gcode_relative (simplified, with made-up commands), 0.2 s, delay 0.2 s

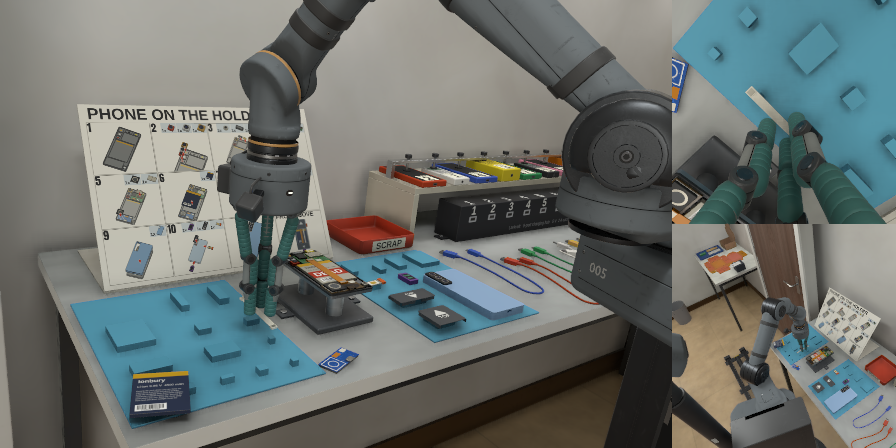R 481 -261 44, 2 0 -100, 97 26 2, 15. Base. Camera 647 439 390, -34 -89 -30, -94 32 10

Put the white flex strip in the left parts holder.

G91 G1 X4.8 Y3.3 Z-3.7 A0.0 B0.0 C0.0 S8.7
